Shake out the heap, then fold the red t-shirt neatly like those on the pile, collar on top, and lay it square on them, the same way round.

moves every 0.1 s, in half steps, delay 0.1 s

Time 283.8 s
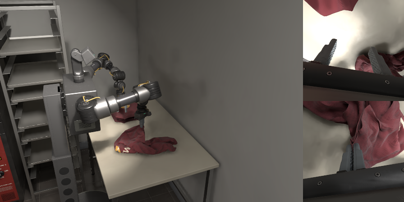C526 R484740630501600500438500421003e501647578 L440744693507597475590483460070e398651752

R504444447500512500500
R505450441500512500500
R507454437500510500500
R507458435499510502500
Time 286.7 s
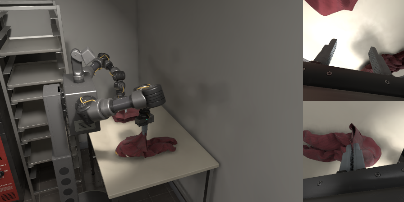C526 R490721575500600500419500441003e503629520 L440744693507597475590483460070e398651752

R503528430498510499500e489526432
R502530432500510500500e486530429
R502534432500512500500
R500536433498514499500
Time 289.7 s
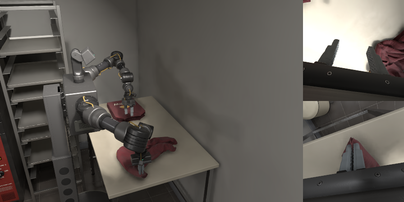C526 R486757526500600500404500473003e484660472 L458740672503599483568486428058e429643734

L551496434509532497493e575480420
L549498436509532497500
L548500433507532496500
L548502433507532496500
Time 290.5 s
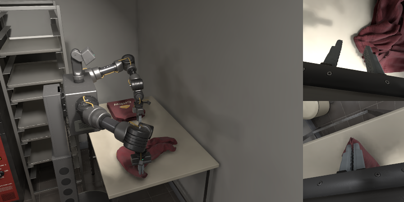C526 R486757526500600500404500473003e484660472 L478740645501600494529494405048e456641699

L544520430505534497500
L543524429506532500500
L542526431506530500497
L533520447504524499500
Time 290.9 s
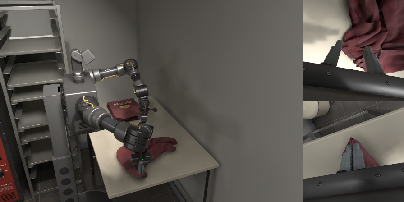C526 R486757526500600500404500473003e484660472 L487744629500600498504498400048e463643678

L521512467501514498500
L509506486501506498500
L501502498500502500500
hold
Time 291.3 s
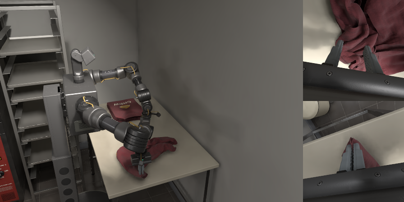C526 R486757526500600500404500473003e484660472 L492748621500600500492500400045e465646666

hold
hold
hold
hold
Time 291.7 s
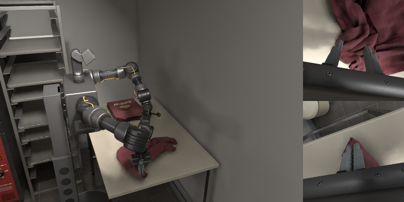C526 R486757526500600500404500473003e484660472 L492748621500600500492500400045e465646666

L499500502
hold
hold
hold
L503504490500496500500
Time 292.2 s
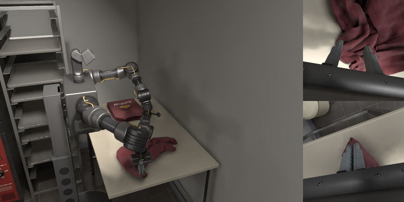C526 R486757526500600500404500473003e484660472 L492748621500600500492500400045e465646667

L508510481500490500497
L510518474500484500500
L513526471500480500497
L511534472500478500500
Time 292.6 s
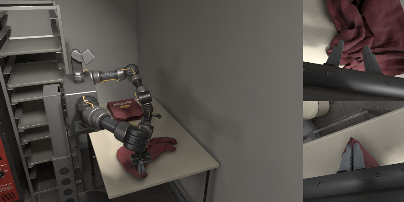C526 R486757526500600500404500473003e484660472 L494751617499600500501500400041e466649663

L508540480501478498500
L504542487501484498500
L502544492500490500497
L501544496498494499500
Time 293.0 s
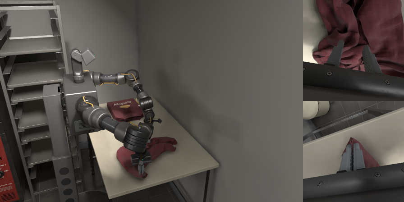C526 R486757526500600500404500473003e484660472 L495759612500600500514500401038e467657657

L501544498499496498500e502544501
L501534498501496498500e500544500
L498520499e501528498
L500510500e498512501
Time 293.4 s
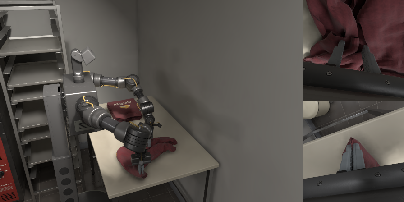C526 R486757526500600500404500473003e484660472 L496767612500600500517500402038e467666656

L500502500e499506502
hold
hold
hold
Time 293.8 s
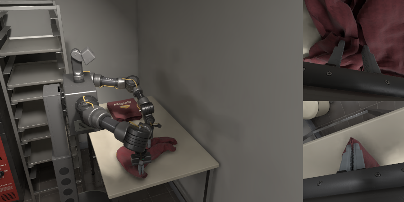C526 R486757526500600500404500473003e484660472 L496768612500600500518500402038e467668657

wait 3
L501500498500500500491
L501500496500500500490
L501500496500500500490
L501500496500500500490
L501500496500500500490
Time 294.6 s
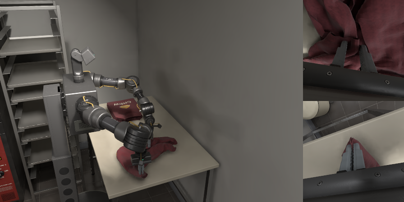C526 R486757526500600500404500473003e484660472 L496768611500600500518500402028e467668656

L501500496500500500490
L501498496500500500491
L499498496500500500491
L501500496500500500495
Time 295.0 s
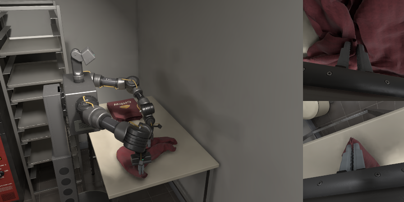C526 R486757526500600500404500473003e484660472 L496768610500600500518500402009e466668655

L501500498
hold
hold
hold
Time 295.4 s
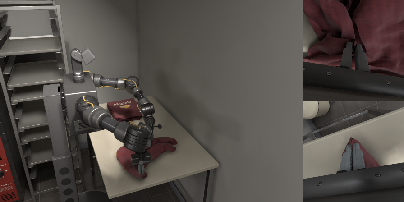C526 R486757526500600500404500473003e484660472 L496768610500600500518500402008e466668654

hold
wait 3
L499500502500500500490
L499492502500498500500
L497478503500496500500
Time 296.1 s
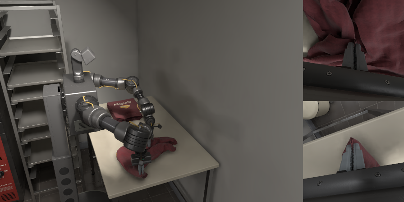C526 R486757526500600500404500473003e484660472 L496768610500600500518500402003e466668654

L496460507500494500500
L492444512500492500500
L490438520500488500500
L487440523499482502500
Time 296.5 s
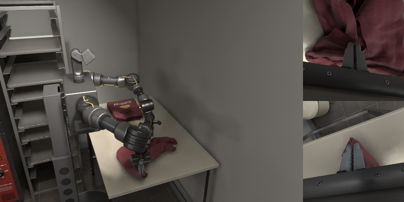C526 R486757526500600500404500473003e484660472 L495760612500600500522500402003e467663658

L482442530499476502500
L479446535500472500500
L477454541500468500500e492466552
L473462546499466502500e489456549
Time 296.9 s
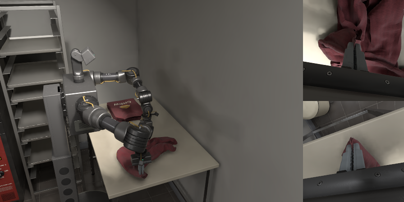C526 R486757526500600500404500473003e484660472 L492749617500600500535500406003e466655668

L474472542499472502500e488462545
L482484532500480500500e491480535
L490494518500490500500
hold
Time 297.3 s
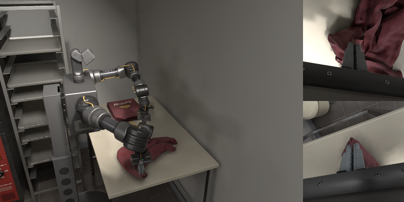C526 R486757526500600500404500473003e484660472 L487742626500600500555500416003e464648678

hold
hold
L498500501500498500500
hold
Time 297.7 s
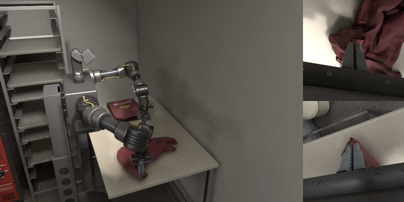C526 R486757526500600500404500473003e484660472 L487741627500600500557500418003e464648678

hold
hold
hold
R505490504501500498500 L493494515501492498500
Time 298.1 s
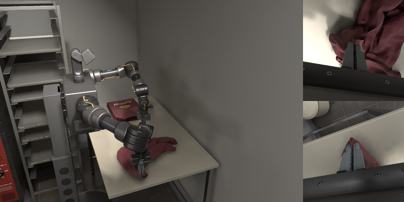C526 R486757526500600500404500473003e484660472 L486742627500600500558500418003e464648679

R512480508501500496500 L485486535501484498500
R517472512502500494500 L477480554499476496500
R521466515502500494500 L472476565498472493500
R524460516502498492500 L471472568498468493500e467456565
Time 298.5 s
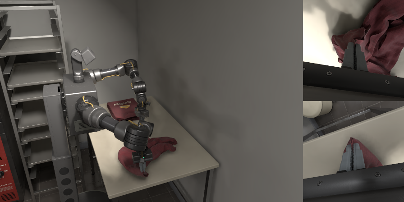C526 R488753527502600501404502473003e484658472 L484739634502600500566498425003e462647686

R524458516500498492500 L471470567500466494500e465448558
R523458513500500494500 L472468563500468494500e464462556
R523458513502500494500 L475468561500468494500
R523456513502498492500e498472506 L480466559500468494500
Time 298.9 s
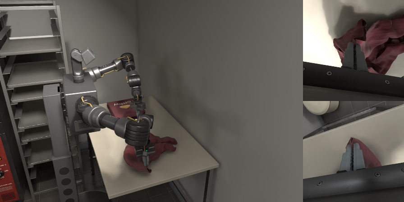C526 R493744530507600502404508472003e484653474 L478733648508600500582493443003e455638700

R524454516502498492500 L481464555500468494500
R523454515502498492500 L482464551500468494500
R523454513502500492500 L483464547500468494500
R525450514502500492500 L487462544499468491500e461464532
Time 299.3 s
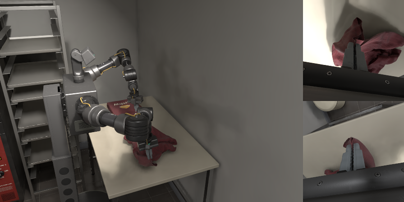C526 R499733534513599504405514471003e484648474 L474724661514599502594488467003e447633711

R526446516501498490500 L489456543499468491500e455446524
R531434522502498486500e496448513 L490448545498472487500e446444525
R534426525503498484500e493442510 L494440548498478485500
R536420526503498484500e491446510 L496434547497480482500
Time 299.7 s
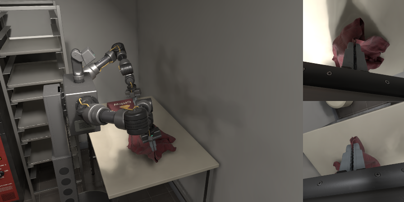C526 R506721538521598506407522470003e483640476 L472714671522598505597479488003e437623718

R536418526503498484500e486442510 L499432544497480482500
R534420525505498485500e484444512 L503432539499480483500
R535418523505498483500e483452509 L503432537499480483500
R533418523505498485500e480450511 L505430533499482483500e442464513
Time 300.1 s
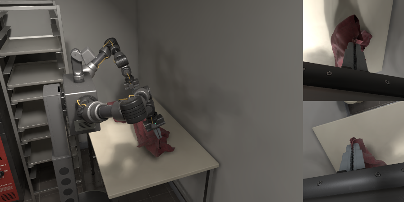C526 R512705543531595508410532469003e481628479 L472701679532595506595468501003e423615725

R531418522503498484500e477446514 L505428531498482485500e439452502
R527414521503498482500e476452509 L506424529499482483500e440452498
R526412518503498482500e477462506 L505422525499482483500e448464499
R523412513503498482500e478468504 L507420519499484483500e452470500
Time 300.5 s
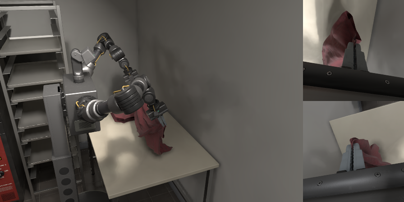C526 R520685548543589512416545469003e476617481 L473684687543589511588455516003e411606727

R522412511505498483500e477470501 L509420513500488481500e455472497
R520412510505500483500 L509418513502492480500e457474497
R518412510506500481500 L507416512504494480500e457478497
R517410512504500480500 L507416511504496480500e457478497
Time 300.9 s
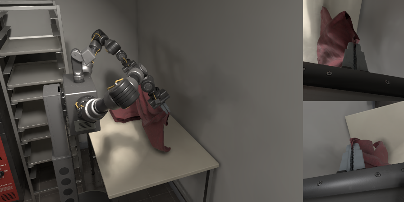C526 R524666550554583515423556470003e471610482 L475666690554583515579444523003e401600727

R518408510504500480500 L507414511504498480500e459480496
R518408510506500481500 L507412511504498480500e462482495
R517410507506500481500 L508410509502498480500e462484493
R515408507506500481500 L508410509504498480500e465482491
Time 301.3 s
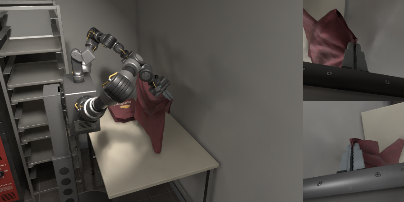C526 R528646552565574518431567472003e466604483 L476647692565574517570432522003e392596726

R515408507506500481500 L506410508504498480500e469484491
R515408507506500481500 L506408508504498480500e472484489
R513410506506500481500 L508408509504498480500e475484486
R511408505506502481500 L508406507503498482500e477484485
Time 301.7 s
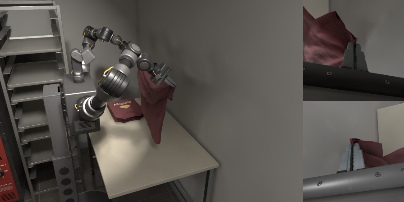C526 R531629553573565520440576474003e462599484 L478630694574565519561424522003e385592724

R509410505504502480500 L507406504503498482500e480484483
R507410504504500480500 L505408504504498480500e482482484
R507412504505500483500 L505408506504498480500e484484483
R506412502505500483500 L505406504503498482500e487484479
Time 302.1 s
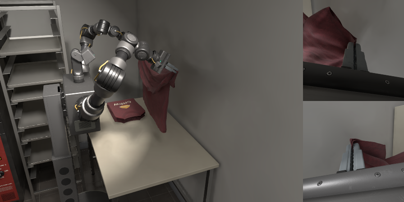C526 R533607555582552522452585478003e457594487 L479608695582552522549415520003e381589720

R506416502505500483500 L505412504503498482500e490484478
R504436501504500487500 L504430501502498486500
R500460500503500490500 L502456501501498490500
R500480500 L500478500
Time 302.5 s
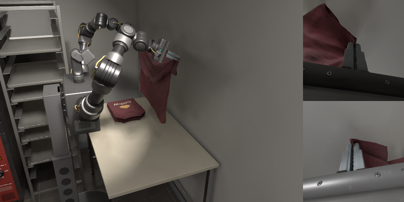C526 R534592555587544524460589480003e454591490 L480592696587544524540410519003e378585716

hold
hold
hold
hold
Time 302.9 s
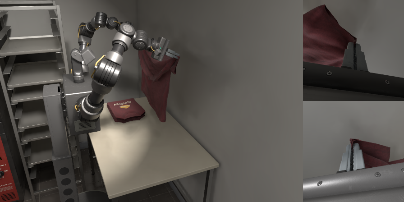C526 R534590555587542524462590480003e454590490 L480590695588542524538410519003e378585715

L500500500
hold
hold
hold
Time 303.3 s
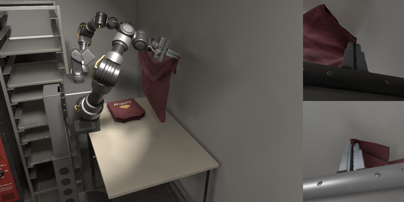C526 R534590555587542524462590480003e454590490 L480590695588542524538410519003e378585715

hold
hold
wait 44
R506510502499500502500 L504522501499500502500
R513520504501498504500 L510546503501498504500
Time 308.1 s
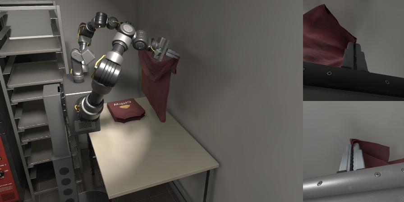C526 R534590555587542524462590480003e454590490 L480590695587542524538410520003e378585715

R522532509503496505500 L517570505503496505500
R528540511505494506500 L524588505502494507500e526512512
R531544509504494507500 L525596506504494507500e530512511
R529542507502494507500 L524598505504494507500e535512509
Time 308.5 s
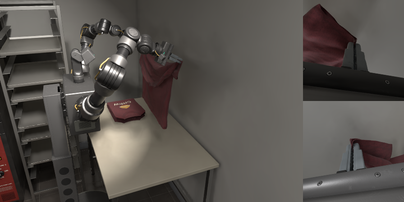C526 R539597557585546528458589481003e458593489 L484606697585545527541411520003e383587718

R525540508502496507500 L520594504502496507500e539512508
R524540510505496506500 L517590505502496507500e541512504
R518530510503496505500 L513570506503496505500e526504496
R515510507501496502500 L513536506501498504500e509494486
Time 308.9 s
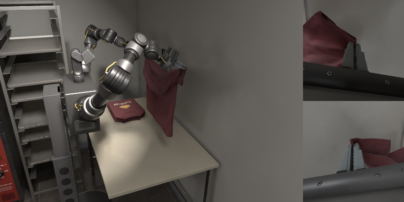C526 R544605558582549531455587481003e463597488 L488624697582549531545413519003e391590719

R526458510 L526470510e501486482
R537416516 L537420516500500500500
R527432515 L525432514
R506486508 L505486506
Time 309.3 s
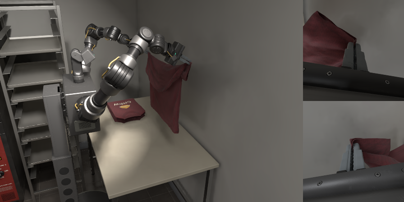C526 R551596561580550533454587481003e465594495 L495619700580550532547414519003e392588716

R472564487 L472564489
R441626467 L442626472e495516522
R432642462 L433638465e505510512
R455586476 L456580478
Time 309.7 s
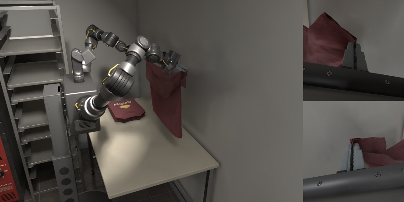C526 R546609560581549532455587481003e465600487 L489632698581549532546413519003e392590718

R490514497 L492514500
R531430522 L533434521
R562370538e497428585 L563372534e492488485
R563366534e485418598 L561364533
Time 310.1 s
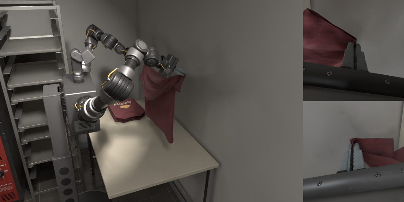C526 R543614557580550533454587481003e466603484 L487636696580550532546413519003e393590719

R536416513 L535414517
R498492493 L500490494
R462580474e515550438 L461576476
R436640464e515580404 L435638466
